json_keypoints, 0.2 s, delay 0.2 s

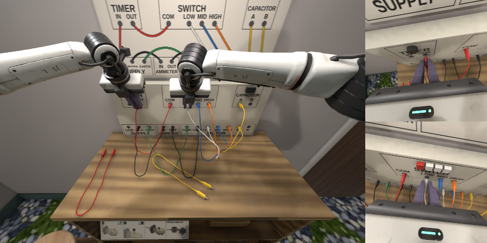R 638 -14 1076, 64 2 -77, 2 -100 -1, 12. L 633 206 1076, 52 2 -85, 3 -100 0, 12. Base. Head 1 35. Camera 157 1 1324, 82 1 -57, 2 -100 0
{"right": {"points": [560.9, -15.6, 1168.4, 637.4, 2.5, 1076.3, 638.1, -29.5, 1076.1]}, "left": {"points": [570.7, 204.4, 1178.2, 633.8, 190.2, 1075.8, 633.0, 222.2, 1075.9]}, "base": [0.0, 0.0, 0.000], "head": [0.016, 0.610]}

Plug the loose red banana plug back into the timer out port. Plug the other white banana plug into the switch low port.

{"right": {"points": [574.5, -15.2, 1167.2, 651.5, -3.2, 1075.3, 651.8, -23.2, 1075.2]}, "left": {"points": [583.0, 204.7, 1176.7, 646.6, 196.5, 1074.8, 646.1, 216.5, 1074.8]}, "base": [0.1, 0.0, 0.000]}
